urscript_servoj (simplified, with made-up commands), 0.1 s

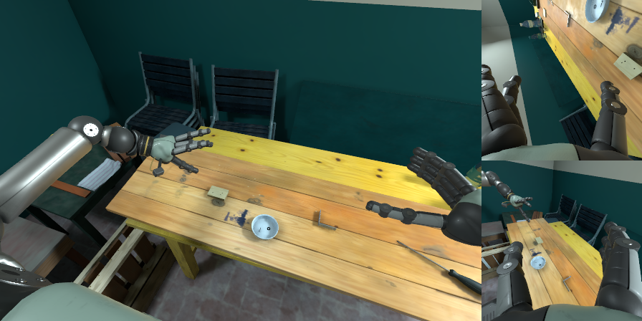R joints -8 53 20 136 -46 10 147, 483 -177 407, 56 81 -16, 82 -53 21, 126, tips 0 -75 145, 23 74 147, 0 74 147, -23 74 147. L joints 13 63 -7 95 -60 28 29, 556 309 254, 40 -82 -41, -2 44 -90, 126, tips 0 76 145, 23 -103 129, 0 -74 147, -23 -103 129. Torso joints 789. Camera 130 27 738, 67 23 -71, 32 -95 0
right: servoj([-0.1412, 0.9298, 0.3558, 2.3715, -0.8086, 0.1712, 2.5734])
right: rq_move(0)
right: set_thumb([0.000, -0.075, 0.145])
right: set_index([0.023, 0.074, 0.147])
right: set_middle([0.000, 0.074, 0.147])
right: set_ring([-0.023, 0.074, 0.147])
left: servoj([0.2258, 1.1072, -0.1249, 1.6589, -1.0445, 0.4942, 0.5131])
left: rq_move(0)
left: set_thumb([0.000, 0.076, 0.145])
left: set_index([0.023, -0.103, 0.129])
left: set_middle([0.000, -0.074, 0.147])
left: set_ring([-0.023, -0.103, 0.129])
set_torso([0.789])

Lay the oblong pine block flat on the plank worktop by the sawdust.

right: servoj([-0.1385, 0.9318, 0.3575, 2.3725, -0.8095, 0.1723, 2.5786])
left: servoj([0.3624, 1.0942, -0.3026, 1.6895, -1.0421, 0.3908, 0.2301])
set_torso([0.787])
